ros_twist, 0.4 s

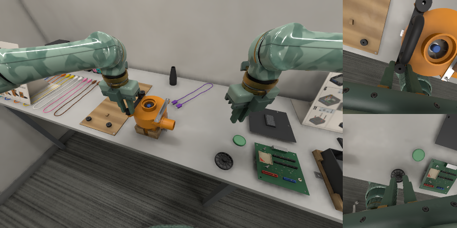R 441 -210 981, 0 -2 -100, 17 -99 2, 14. L 511 162 949, 0 1 -100, -23 -97 0, 23. Base. Head 0 48. Camera 179 0 1291, 67 0 -74, 0 -100 0

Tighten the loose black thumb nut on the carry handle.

right_twist: {linear: {x: 0.000, y: 0.000, z: 0.000}, angular: {x: 0.00, y: 0.00, z: 0.00}}
right_gripper: {position: 0.014}
left_twist: {linear: {x: -0.003, y: 0.000, z: 0.000}, angular: {x: -0.01, y: -0.01, z: -1.79}}
left_gripper: {position: 0.014}
cmd_vel: {linear: {x: 0.000, y: 0.000}, angular: {z: 0.000}}
head: {pan: 0.00, tilt: 0.00}
